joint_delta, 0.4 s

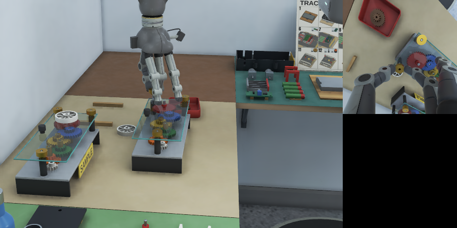R joints 5 55 18 96 -38 39 -106, 622 87 132, 0 0 -100, -57 82 0, 20, tips 0 -23 176, 30 98 175, 0 20 178, -30 95 177. Torso joints 902. Base. Camera 400 1452 603, 11 -92 -37, -99 -13 1

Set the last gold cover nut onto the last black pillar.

R500500499502502498504485t500507498i500500500m500488496r500500500
